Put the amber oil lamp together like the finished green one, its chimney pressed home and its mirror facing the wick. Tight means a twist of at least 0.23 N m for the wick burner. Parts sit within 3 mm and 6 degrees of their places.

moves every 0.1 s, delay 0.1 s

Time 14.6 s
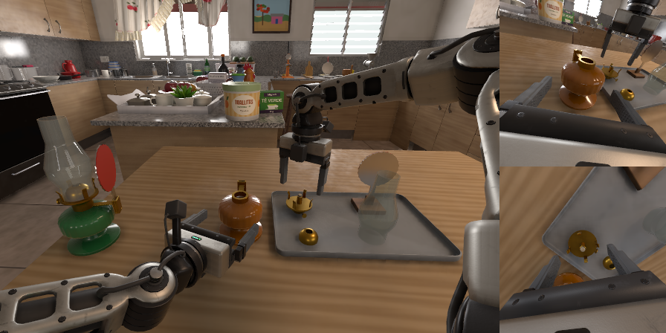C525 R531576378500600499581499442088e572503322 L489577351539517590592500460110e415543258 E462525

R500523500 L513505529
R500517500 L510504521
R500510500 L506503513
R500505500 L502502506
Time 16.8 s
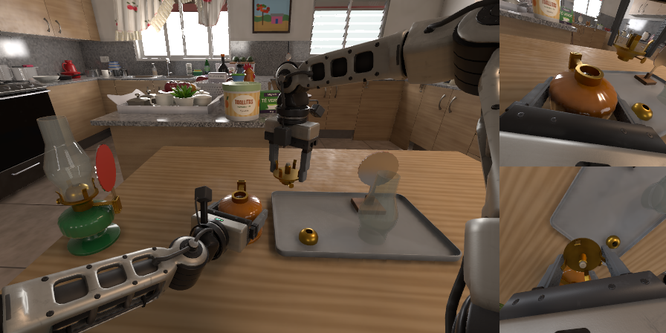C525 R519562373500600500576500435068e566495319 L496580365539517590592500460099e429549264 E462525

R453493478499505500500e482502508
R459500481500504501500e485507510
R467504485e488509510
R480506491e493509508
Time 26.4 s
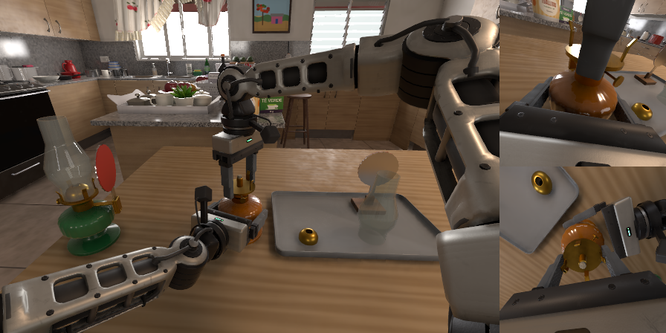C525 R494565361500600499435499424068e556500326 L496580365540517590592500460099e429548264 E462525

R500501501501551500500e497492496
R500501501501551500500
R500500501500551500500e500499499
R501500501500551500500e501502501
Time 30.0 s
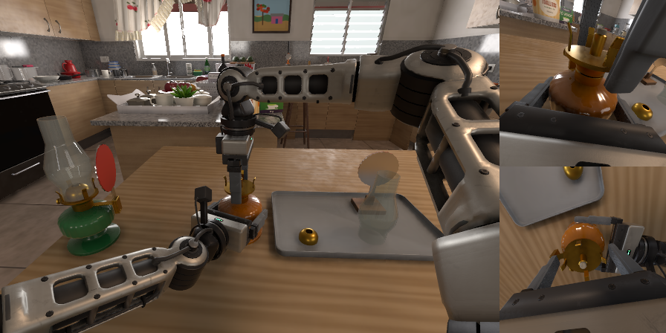C525 R494565361500600500498500400092e559508330 L496580365539517590592500460099e429549264 E462525

R500500500499448500500e499498499
R500500500499448500500
R500500500500448500500
R500500500500448500500
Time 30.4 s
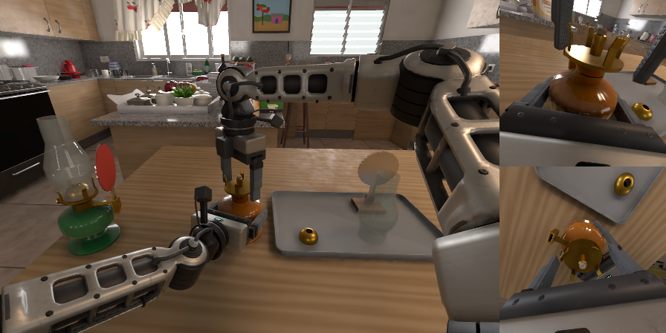C525 R494565361500600499569499428092e558508330 L496580365539517590592500460099e429548264 E462525

R500500500500452500500e500497499
R500500500500470500500
R500500500
hold
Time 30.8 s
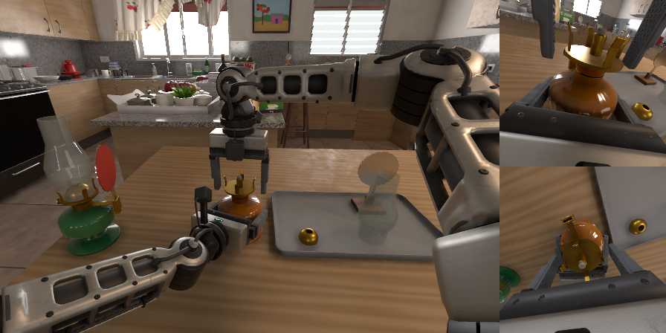C525 R494565361501600500599499484092e558508329 L496580365539517590592500460099e429549264 E462525

R500500500500500500500
R500500500500500500463
hold
hold
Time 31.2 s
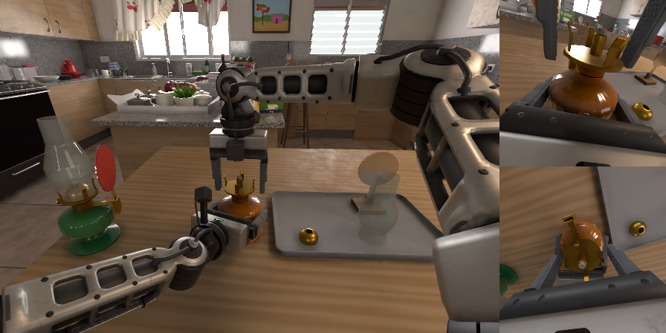C525 R494565361501600500599499486072e558508329 L496580365539517590592500460099e429549264 E462525

hold
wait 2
R500500500500521500504
R500500500500542500500
R500500500500549500500
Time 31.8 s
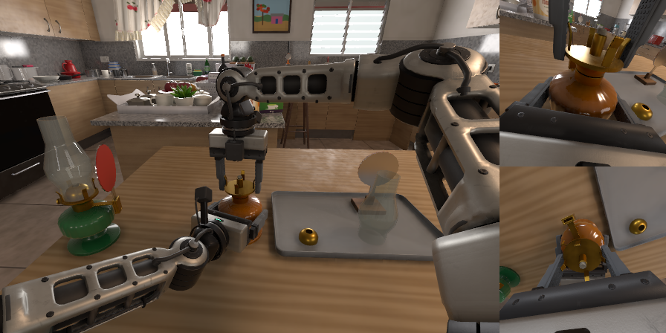C525 R494565361501600500596499474069e558507329 L496580365539517590592500460099e429549264 E462525

R500500500500549500500
R500500500500550500500
R500500500500550500500
R500500500500550500500e499495498
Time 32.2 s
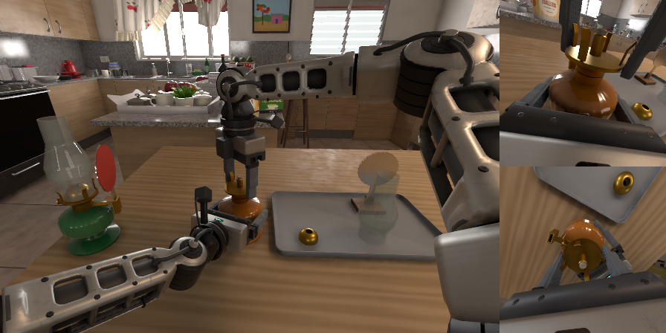C525 R494565361500600499553499415069e557504328 L496580365540517590592500460099e429549264 E462525

R500500500500550500500
R500500501500549500500
R500500501500549500500
R500501501501550500500e498494496
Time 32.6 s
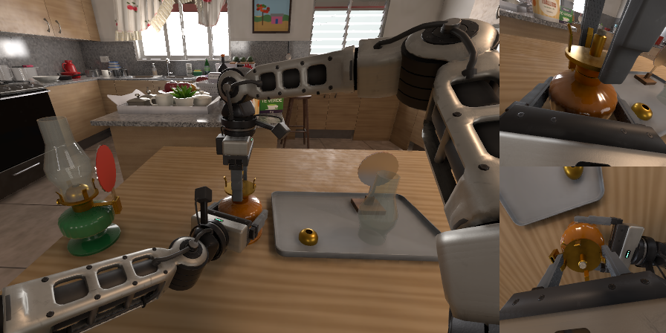C525 R494565361500600499481499402069e556501327 L496580365540517590592500460099e429549264 E462525

R500501501501550500500
R500500501500550499500
R501500501500550499500e498496498
R501501501500550500500e501500500
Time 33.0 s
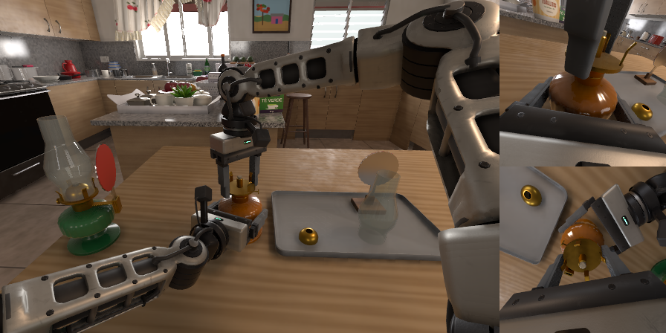C525 R493565361499600499419499442069e555497325 L496579365539517590592500460099e429548264 E462525

R501501501500549500500e500498499
R501501501500549499500e499500500
R501501501500549499500e500500500
R501501501500543500500e501503502
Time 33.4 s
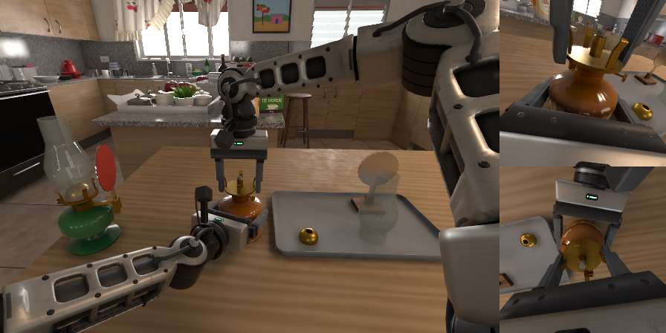C525 R494565361499600500401499512069e555497324 L496580365539517590592500460099e429548264 E462525

R501501501500535500500
R501500501500527499500
R501500500500521500500e499499500
R501500500500517500500
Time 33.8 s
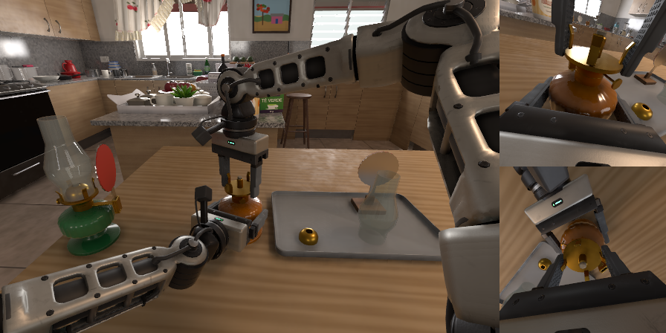C525 R493565361499600501421499561069e555496324 L496580365540517590591500459099e429548264 E462525

R501500500500514500500e501503502
R501500500500511500500
R501500501500509500500e502504502
hold
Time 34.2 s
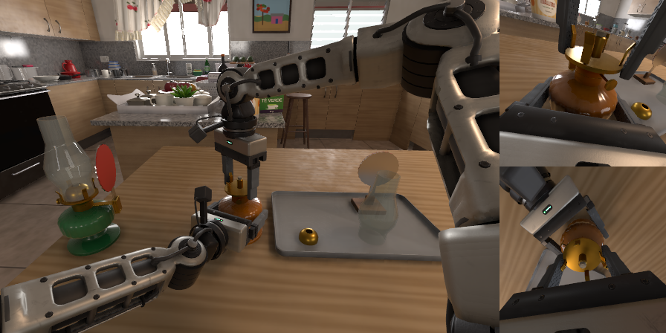C525 R494565361499600501434499575069e555497324 L496580365541517590591500459099e429549263 E462525

R500500500
hold
hold
R500500500499502500521
hold
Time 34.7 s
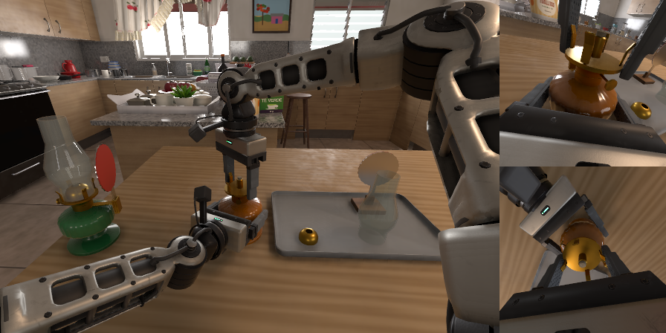C525 R494565361500600501437499578069e556498325 L496580365541517590591500458099e428549263 E462525

R500500500500502500500
hold
R500496499
R500488500
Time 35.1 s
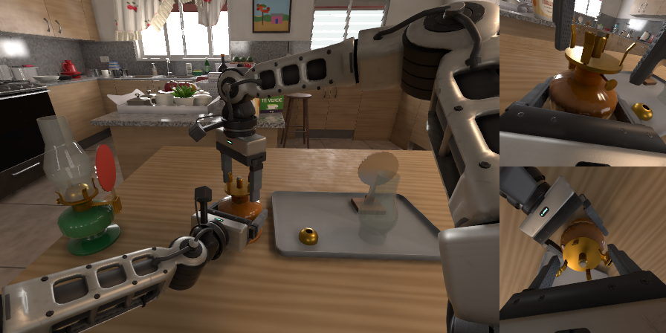C525 R494565361499600501438499579090e556498325 L496580365539517590592500460099e429548264 E462525

R501477500
R502466499500499500500
R509464498500497500500
R521472495500493500500e519498493
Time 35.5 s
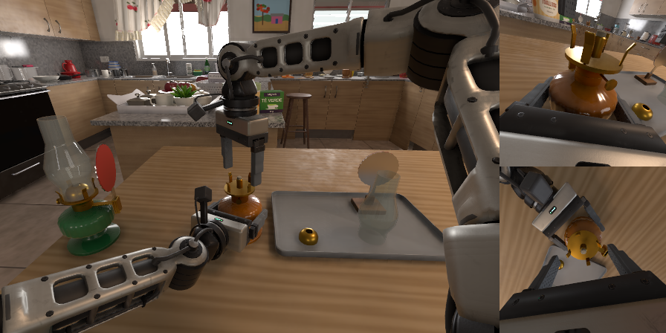C525 R495554361499600501437499578090e556495323 L496580365539517590592500460099e429548264 E462525

R533484493500489499470e532506493
R541496491499486499500
R544507491499485500500
R544515491500484500500
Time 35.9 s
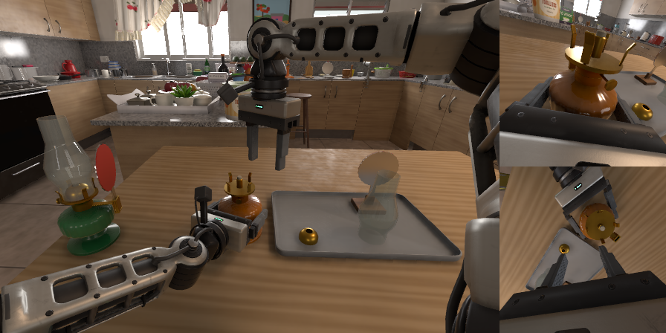C525 R510548357500600500425500566060e568496319 L496580365539517590592500460099e429548264 E462525

R541522491500484499500
R536528491499484499500
R529534493499486499500
R521537495500489499500
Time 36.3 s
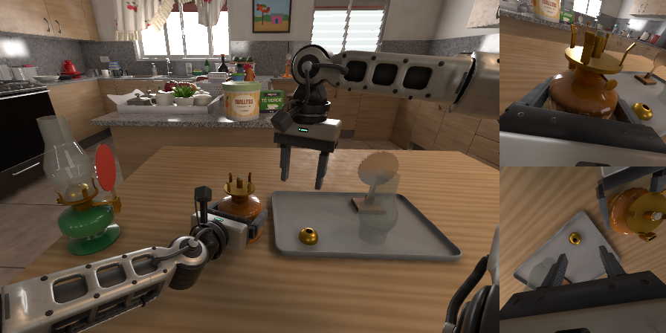C525 R527559353500600500411500546060e586510316 L496580365539517590592500460099e429548264 E462525

R514535497500493499500
R507528499500496500500
R503519499
R501510500
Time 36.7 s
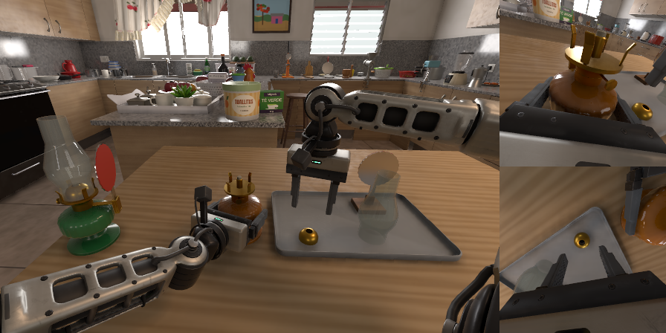C525 R532573352500600500407500537060e593523315 L496580365539517590592500460099e429548264 E462525

R500504500
hold
hold
hold
R500505500
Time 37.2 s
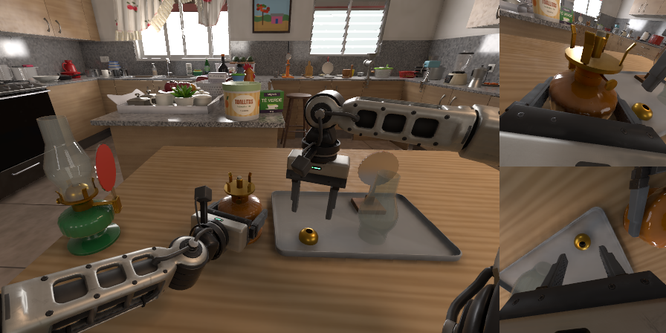C525 R532575352500600500407500537060e593524315 L496580365539517590592500460099e429548264 E462525

R501513500
R501524500
R501531500
R500530500
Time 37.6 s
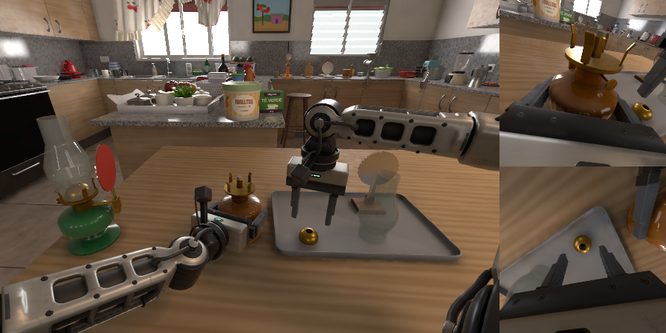C525 R532580352500600500407500537060e594526315 L496580365539517590592500460099e429548264 E462525

R500523500
R500514500
R500507500e500506501
Re501505500
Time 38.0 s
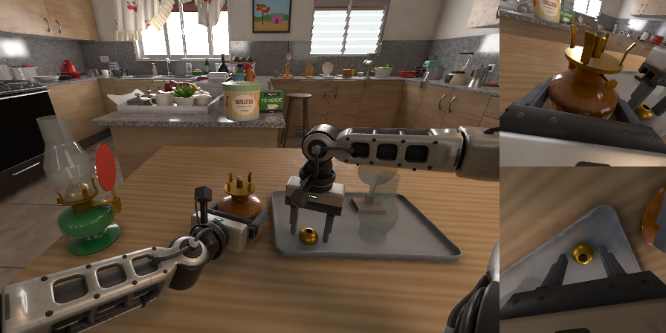C525 R532591352500600500407500537060e594528315 L496580365539517590592500460099e429548264 E462525

hold
hold
R500500500500500500476
hold
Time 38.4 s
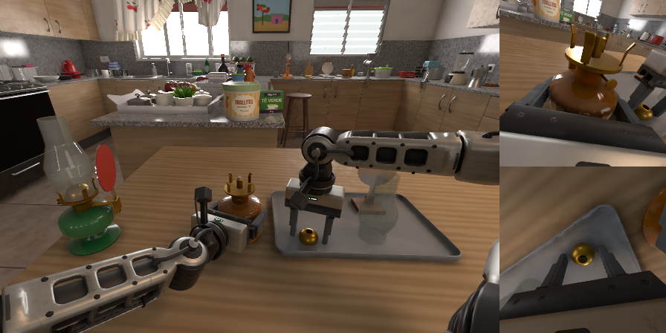C525 R532591352500600500407500537060e594530315 L496580365539517590592500460099e429549264 E462525

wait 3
R500500500500500500492
hold
hold
R500492500
R500483500
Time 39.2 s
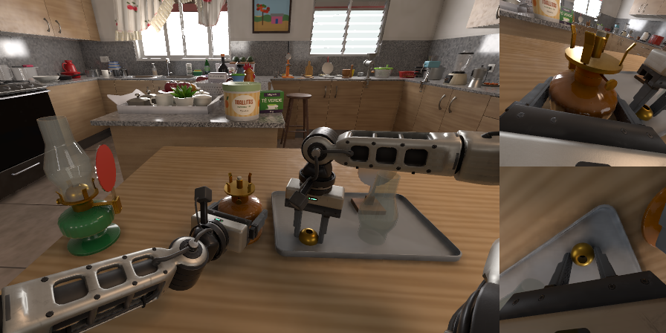C525 R532591352500600500407500537042e594530315 L496580365539517590592500460099e429549264 E462525

R498469500500498500500
R496457501500496500500
R492452502500493500500
R488452503500491500500
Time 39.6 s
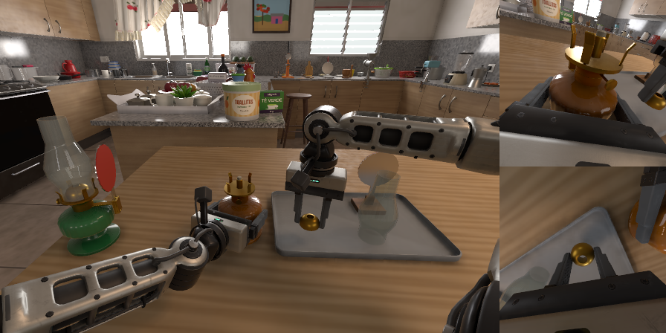C525 R531579353500600500406500535042e593526315 L496580365539517590592500460099e429549264 E462525

R480455505500490500500
R472459506500489500500
R464467508500489500500e464463509
R458475509500490500500e459470511
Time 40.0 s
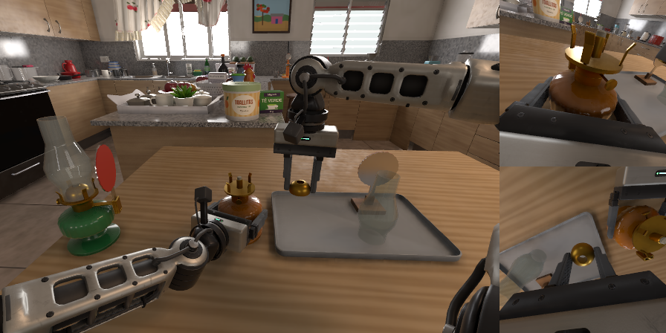C525 R523559354500600500402500520042e584509317 L496580365539517590592500460099e429549264 E462525

R454485510500490500500
R452492510500491501500
R458500509500494501500
R468506508
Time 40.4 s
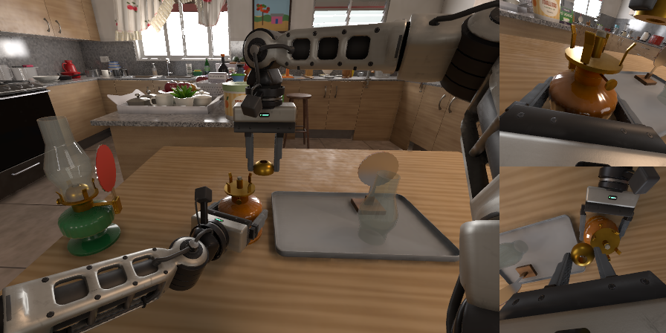C525 R503551358501600500400501505042e565497322 L496580365539517590592500460099e429549264 E462525

R481507505
R491506502
R497504501
R500502501
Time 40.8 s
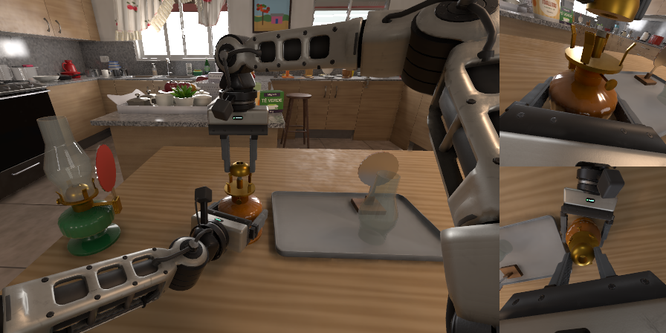C525 R493553361500600500400500503042e555496324 L496580365539517590592500460099e429549264 E462525

hold
hold
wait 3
R500501500
R500503499
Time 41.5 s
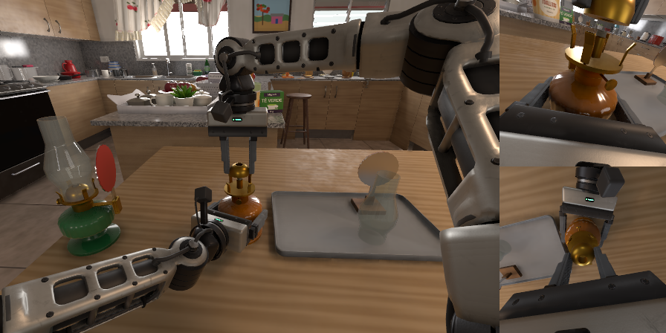C525 R493554361500600500400500503042e555496324 L496580365539517590592500460099e429549264 E462525

R501504499
R501505500
R500506500
R500506500
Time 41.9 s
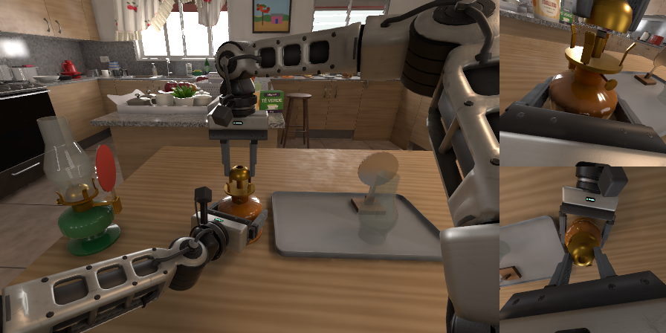C525 R494556361500600500400500503042e556497324 L496580365539517590592500460099e429549264 E462525

R500505500
R500505500
R500506500
R500506500
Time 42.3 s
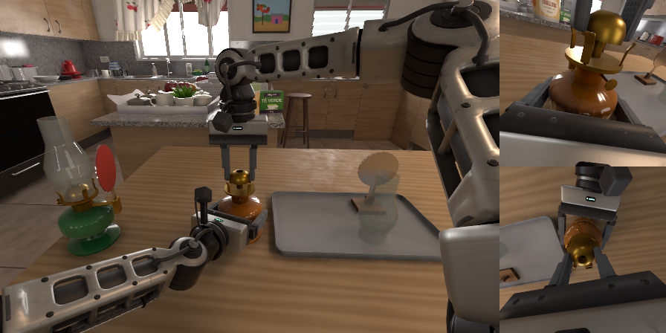C525 R494558361500600500400500503042e556497325 L496580365539517590592500460099e429549264 E462525

R500506500
R500506500
R500506500
R500505500
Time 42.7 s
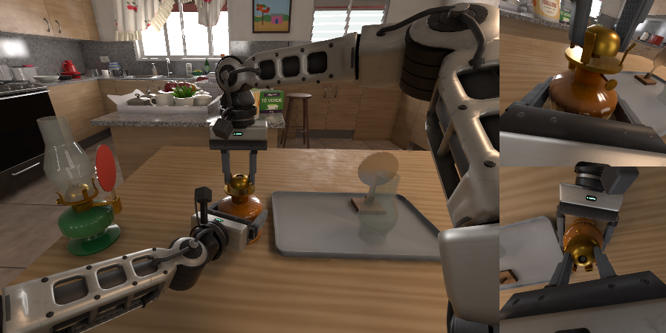C525 R494561361500600500400500503042e556498325 L496580365539517590592500460099e429549264 E462525

R500504500
R500504500
hold
hold
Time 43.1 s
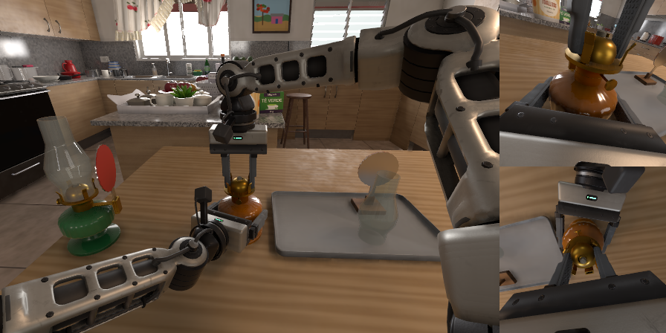C525 R494563361500600500400500503042e556499325 L496580365539517590592500460099e429549264 E462525

R500501500500499500513
Re501504502
R500501500500500500500
hold
R500497500
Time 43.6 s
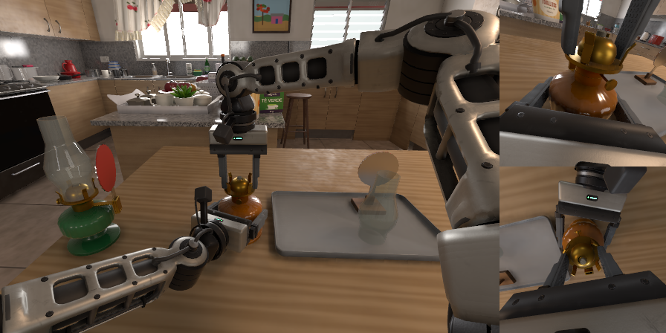C525 R494563361500600500400500502055e556500326 L496580365539517590592500460099e429549264 E462525

R500491500
R501483500
R504475501500499500500
R510471503500496500500
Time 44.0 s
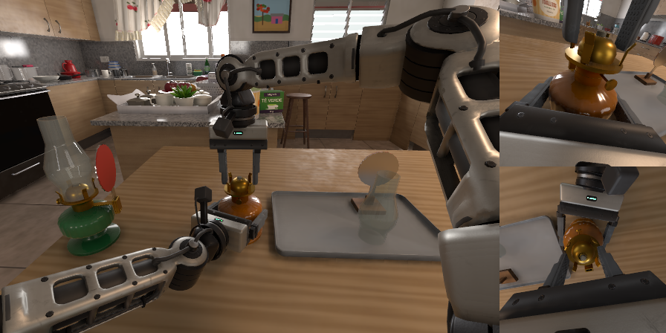C525 R494559361500600500400500503055e556498325 L496580365539517590592500460099e429549264 E462525

R523473506500491500500
R536477509500484500486
R544482511500476500500
R548488512500470500500e531515496
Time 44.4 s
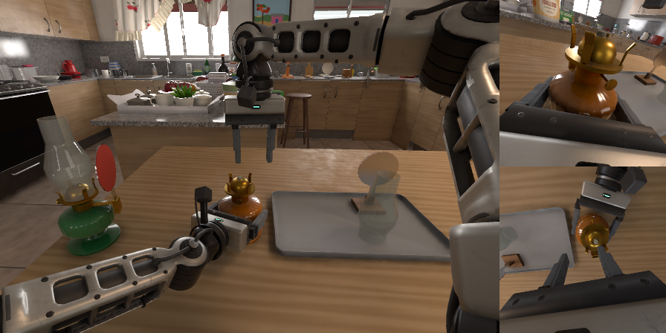C525 R503547363500600500401500489052e563497322 L496580365539517590592500460099e429549264 E462525

R549492512500468499500e531518496
R549493512500468499500e528518495
R549494512500468499500
R550497513500467500500
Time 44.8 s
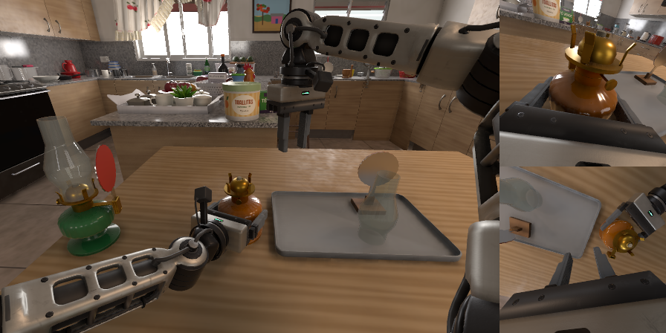C525 R525543368500600500416500445041e576504320 L496580365539517590592500460099e429549264 E462525

R550498513500467500500
R550499512500468499500e516505490
R549499512501468499500e513498488
R550500513501469500500e511497489
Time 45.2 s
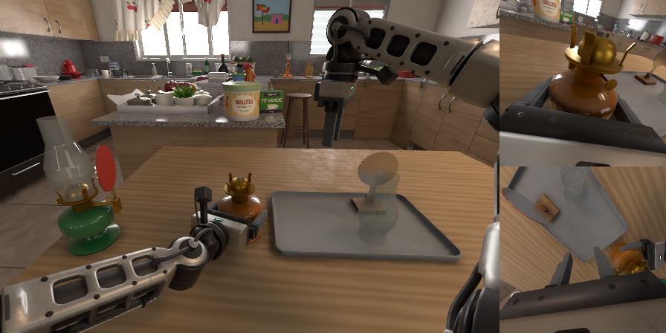C525 R547542374500600500452500412041e585510317 L496580365539517590592500460099e429549264 E462525

R552502514500473500500e508496491
R550503513500479499500e505498495
R543504511500488499500
R533506508500495499500
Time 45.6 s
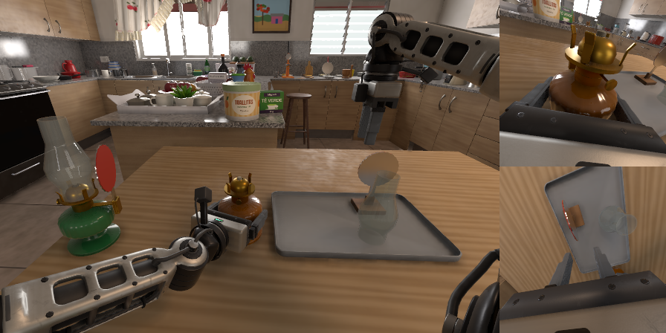C525 R568543379499600500490500400041e589509313 L496580365539517590592500460099e429549264 E462525

R519506505
R508504503
R503502501
R501501500
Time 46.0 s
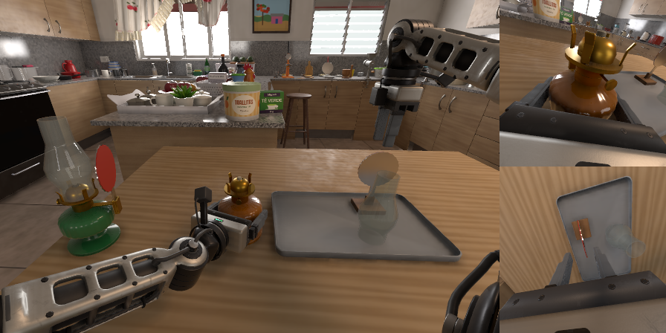C525 R578545382499600500495500400041e589511314 L496580365539517590592500460099e429549264 E462525

hold
hold
hold
R500505500
R501510501
